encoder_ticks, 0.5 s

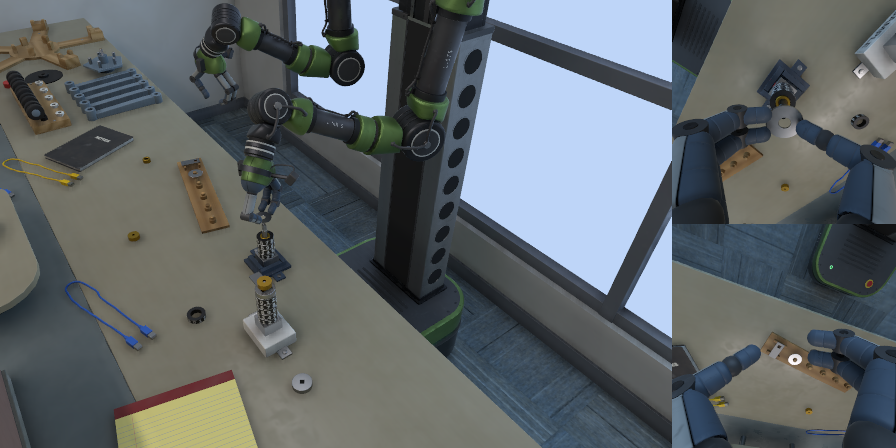R joints 16 -13 134 -29 -92 -139, 363 -356 173, -1 0 -100, -42 91 0, 46, tips 0 -32 129, 12 31 130, -12 31 130. L joints -20 2 111 -32 -87 -134, 500 136 137, 1 2 -100, 84 55 2, 24, tips 0 21 129, 12 -20 131, -12 -20 130. Torso joints 636. Base. Camera 908 947 848, -46 -62 -63, -81 59 1
2227,1896,3573,1714,999,465,46,0,-32,129,12,31,130,-12,31,130,1824,2074,3316,1683,1057,528,24,0,21,129,12,-20,131,-12,-20,130,636,0,0,2048

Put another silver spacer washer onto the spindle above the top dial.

2258,2084,3241,1714,1128,537,46,0,-32,129,12,31,130,-12,31,130,1823,2058,3282,1678,1100,556,9,0,15,127,12,-16,129,-12,-17,129,637,0,0,2048
